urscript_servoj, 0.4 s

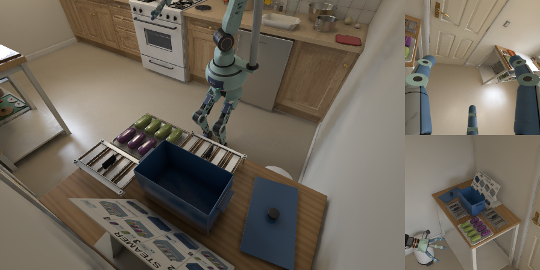R joints 34 -30 119 32 19 60, 392 -206 419, 82 -39 -42, -42 -91 3, 142, tips 0 -82 147, 71 41 147, -71 41 147. Torso joints 188. Base. Camera 1189 776 750, -55 -42 -72, -62 79 0
servoj([0.5973, -0.5189, 2.0718, 0.5561, 0.3401, 1.0419])
rq_move(0)
set_thumb([0.000, -0.082, 0.147])
set_index([0.071, 0.041, 0.147])
set_middle([-0.071, 0.041, 0.147])
set_torso([0.188])
set_base([0.000, 0.000, 0.0000])

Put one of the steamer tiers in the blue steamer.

servoj([0.5862, -0.5171, 2.0704, 0.5261, 0.3347, 1.0717])
set_base([0.056, 0.026, 0.0761])
